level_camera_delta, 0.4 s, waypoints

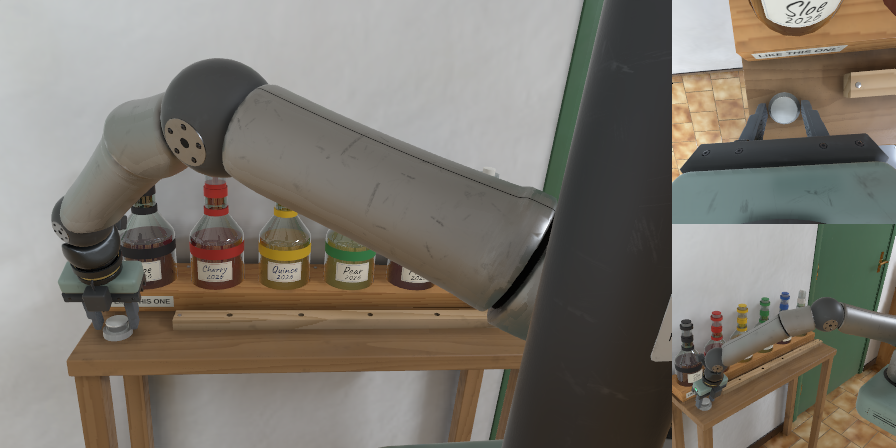R -340 461 710, -3 94 34, 99 0 11, 46. Base. Camera 1228, 2 35 94, 100 -6 0

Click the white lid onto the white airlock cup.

R500500500500500500482 B500500500
